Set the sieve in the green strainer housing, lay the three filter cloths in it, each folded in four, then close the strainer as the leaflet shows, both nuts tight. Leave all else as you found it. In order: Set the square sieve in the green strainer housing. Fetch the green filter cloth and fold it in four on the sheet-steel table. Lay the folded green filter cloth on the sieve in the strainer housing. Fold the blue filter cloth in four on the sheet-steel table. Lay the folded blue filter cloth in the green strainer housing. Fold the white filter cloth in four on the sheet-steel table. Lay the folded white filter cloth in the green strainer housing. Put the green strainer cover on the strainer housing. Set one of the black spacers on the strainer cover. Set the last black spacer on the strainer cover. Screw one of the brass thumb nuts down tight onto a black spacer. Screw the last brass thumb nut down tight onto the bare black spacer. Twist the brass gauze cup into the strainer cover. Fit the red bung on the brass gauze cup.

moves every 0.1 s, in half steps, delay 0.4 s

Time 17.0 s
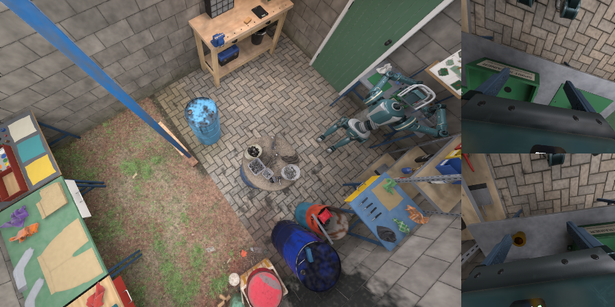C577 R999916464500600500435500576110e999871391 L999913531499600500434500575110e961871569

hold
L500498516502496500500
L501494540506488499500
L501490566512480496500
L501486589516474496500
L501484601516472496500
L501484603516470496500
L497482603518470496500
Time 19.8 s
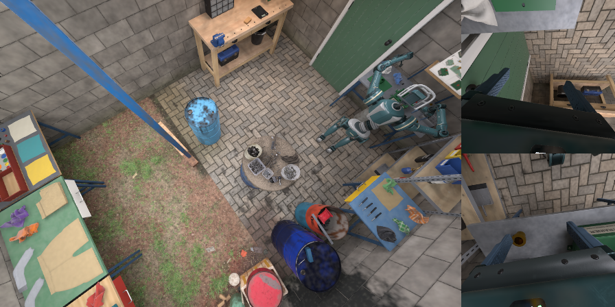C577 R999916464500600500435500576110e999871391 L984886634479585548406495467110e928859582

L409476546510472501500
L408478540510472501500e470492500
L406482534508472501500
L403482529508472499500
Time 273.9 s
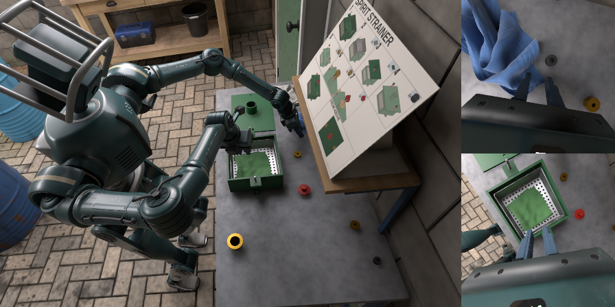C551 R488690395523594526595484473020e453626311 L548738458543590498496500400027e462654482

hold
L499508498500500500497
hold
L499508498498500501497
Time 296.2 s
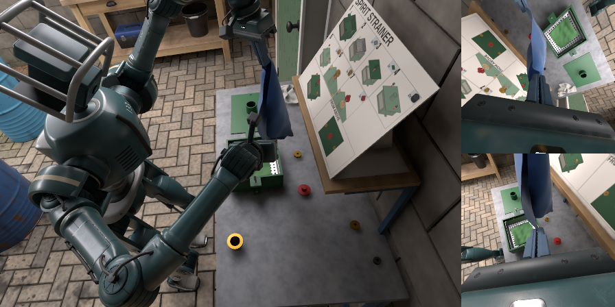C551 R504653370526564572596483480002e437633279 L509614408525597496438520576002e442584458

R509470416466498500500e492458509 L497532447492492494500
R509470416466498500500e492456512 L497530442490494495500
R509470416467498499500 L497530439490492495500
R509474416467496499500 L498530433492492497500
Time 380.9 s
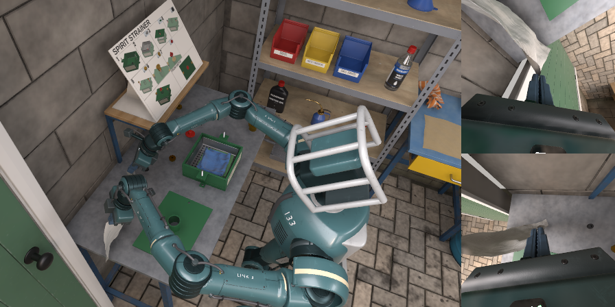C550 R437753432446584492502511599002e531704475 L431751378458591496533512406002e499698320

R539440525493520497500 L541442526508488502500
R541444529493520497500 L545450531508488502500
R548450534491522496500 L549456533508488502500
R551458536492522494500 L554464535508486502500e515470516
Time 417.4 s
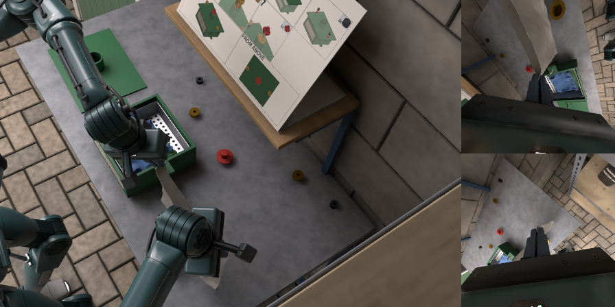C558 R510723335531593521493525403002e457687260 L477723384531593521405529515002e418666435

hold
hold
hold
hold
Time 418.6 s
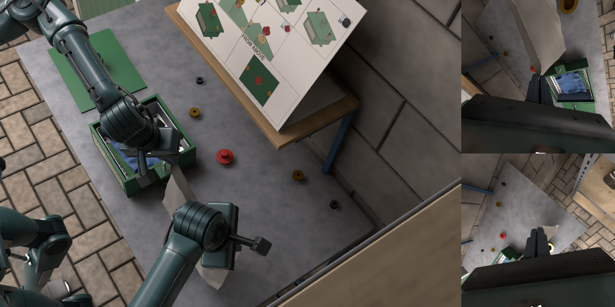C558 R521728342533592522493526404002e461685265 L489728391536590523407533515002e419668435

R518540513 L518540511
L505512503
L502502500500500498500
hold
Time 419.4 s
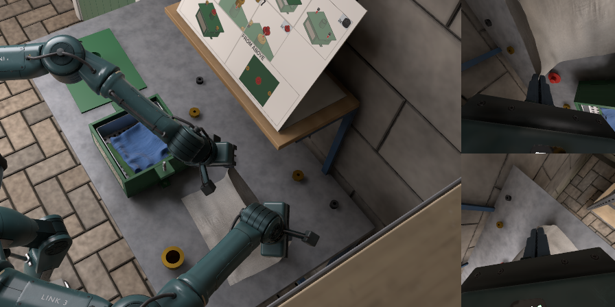C558 R548763361539588526495530405002e477697294 L516763410546583531411543518002e427696428

R491504495 L492504499
R480508489498500502500 L483510497500500502500
R471510484497502505500 L475516494501498506500
R467514481497502507500 L472520492502496510500
R467516483497502509500 L472522492502496514500
R471518483497502507500 L476520492502496514500
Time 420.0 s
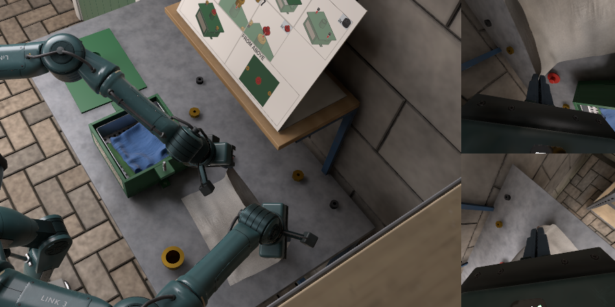C558 R547763360539589526495530405002e476697293 L515764409546583531411543518002e427696428

R475518486497502507500 L479520493500496514500
R478520487497502507500 L481520493501496516500
R476522490497502505500 L483520493503494516500
R478524487497500505500 L480522491503494516500
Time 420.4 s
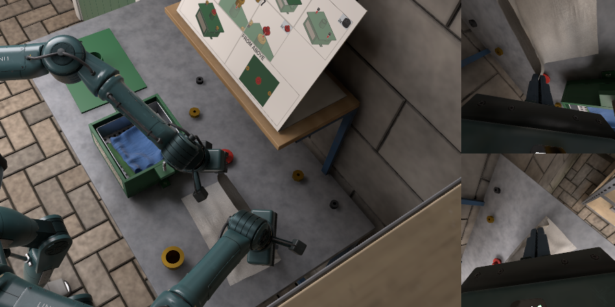C558 R541766357535591523492528404002e475697288 L509767408540586533408536517002e427697428

R478526487497500507500 L478524491502496514500
R476528488497502507500 L478526491502496512500
R476530488497502505500 L481526493502496510500
R480530489497502505500 L485524492501498508500
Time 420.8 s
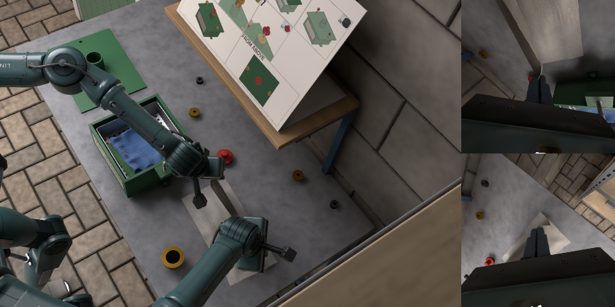C558 R535771354531593521490525404002e474698286 L504772406527590535404524513002e427701424

R487524492497502505500 L489520494e500506490
R491516495 L491514495500500502500
R496508499500500502500
hold
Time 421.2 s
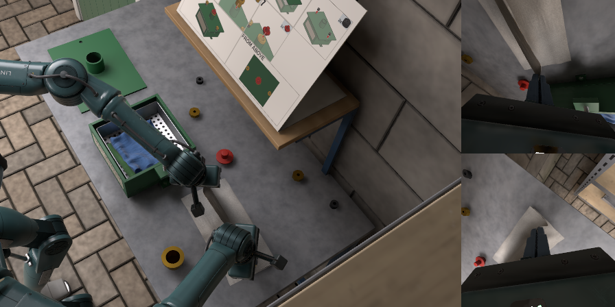C558 R529777351528594518488522403002e473700284 L500778404518591536402515511002e428705420

R500500500 L500500500
hold
hold
R496504499500500498500 L496504499
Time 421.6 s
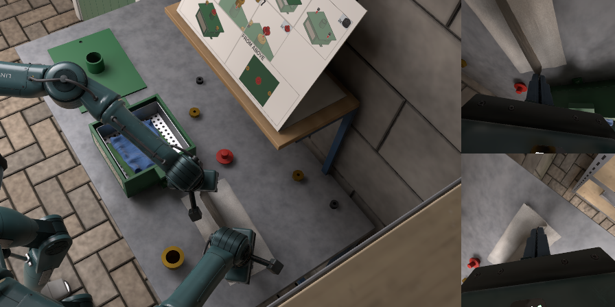C558 R528780350526595517487521403002e473701283 L499780403517592537402514511002e428706418

R491508495 L491508495
R489512492502500498500 L487512494502498502500e498512500
R486516490502500498500 L485514492504496501500e499520496
R484518490502500498500e494500487 L482516491504496501500
R484518490501500496500e494496487 L482518491504496501500
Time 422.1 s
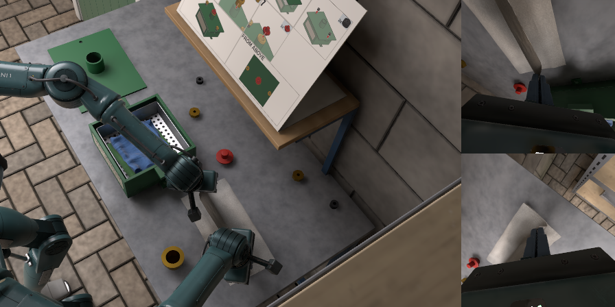C558 R527781350526595518487522403002e473701283 L498781403517592536402514511002e428706419

R486516490501500496500e494504489 L483518493
R486518490502500498500e492508487 L485518492e500512500
R487516492502500498500 L487516494e499518506
R487516492502500498500 L487516494e499518504
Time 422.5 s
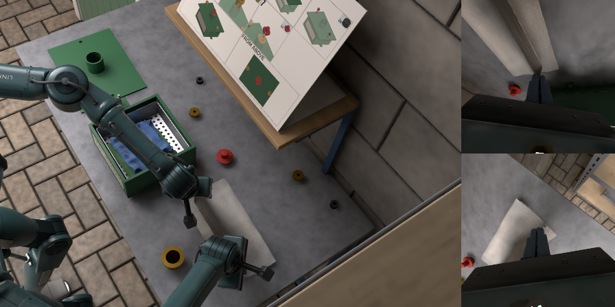C558 R524784348528594519487523404002e472702280 L495784401515591539401513509002e427709418

R491512493 L489510498e501510504
R493508495 L494508499
L496506499
R500502498
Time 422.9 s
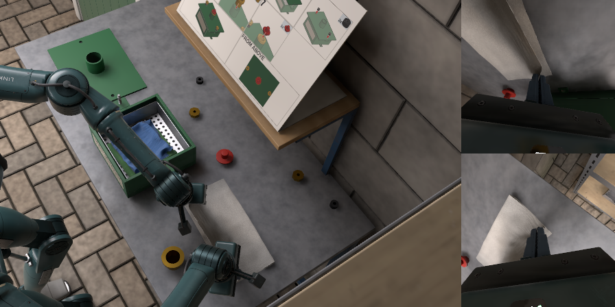C558 R521788346530593520488525404002e470703277 L492788399515590540401512508002e427712419

R502502498500500498500
hold
hold
R500502500500500500524 L500500502500500502524
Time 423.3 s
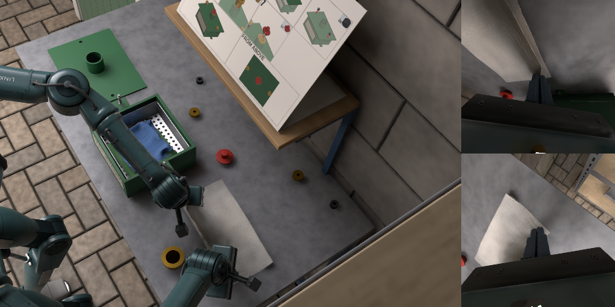C558 R519789345531593521488526404002e469703276 L490790398515590540401512508002e426713419

hold
hold
hold
hold
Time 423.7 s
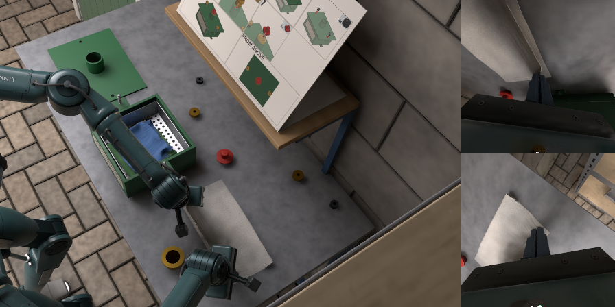C558 R519789345532592521488526404002e469703276 L490790398515590540401512508002e426713419

hold
hold
hold
R495490497 L497490494
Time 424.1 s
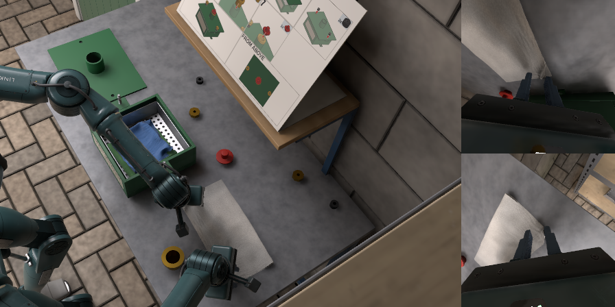C558 R519790345531593521488526404026e469704276 L490790399514591540401511508026e426713419

R491480493 L492480489
R488468490 L490470486
R486462490 L491462485
R488458490 L494458487
R492456491 L496456488
R495460493 L496460490502500500500
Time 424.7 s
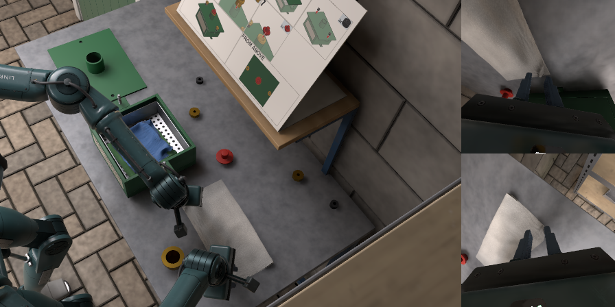C558 R518787344532592521488526404026e468703274 L489787397514591540401511508026e427712420

R497466494 L497464492
R499472496 L497472496
R502480498 L500480500
R500490500 L500490500
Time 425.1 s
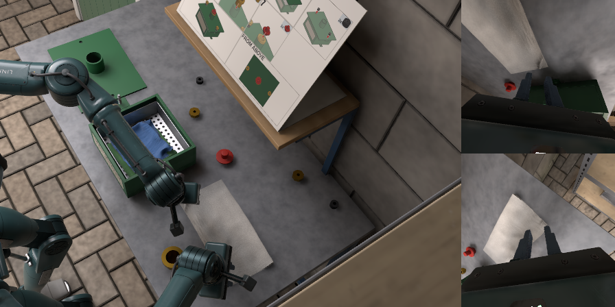C558 R516777342532592521488526404026e465700269 L488777394514590540401512508026e427707421

hold
R500500500 L500500500
hold
R500500500498500500534 L500496500498500500540e500490502
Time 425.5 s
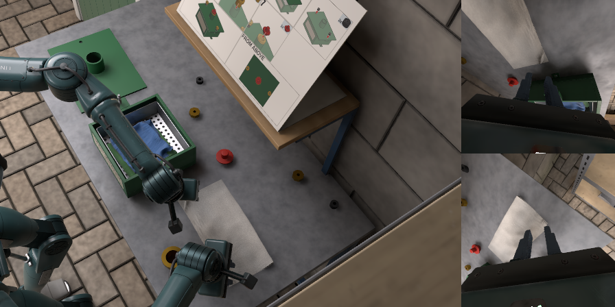C558 R516772341532592521488526404026e464698267 L487772393514590541401512508026e428703422

R503498504496496503500 L496478501494504501540
R506494509495490505500 L494456501488508504540
R508490513491486506500 L489438506483514507540
R509488515489482506500 L484428511481518509500
R509490517489480506500e520484533 L481440519482520511500
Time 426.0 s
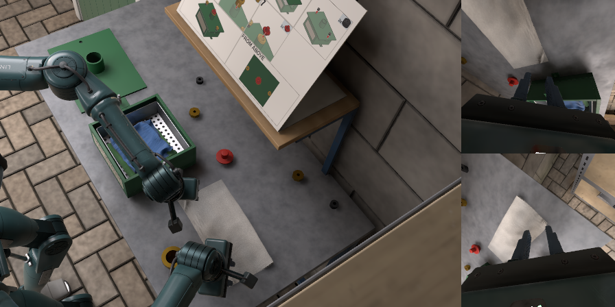C558 R516771341531593520488525404035e464698267 L487771393514591540401512509035e428702422

R509492521489480506500 L478460528482524511500
R508494525489480506500 L476478536484526511500e478488566
R505498530489480508500 L474490539486526512500e476492561
R501502532489480508500 L474494539488526512500
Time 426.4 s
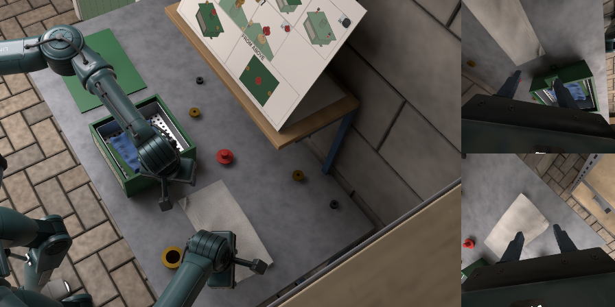C558 R517770344525595518497519402060e467697272 L485759394513595528402509517066e426695433

R500504536491478508500 L472494541488528512500
R498504539491478506500 L471494545488528512500
R498508539491480506500 L471496547489528510500
R497510543491480508500 L468500550493530507500
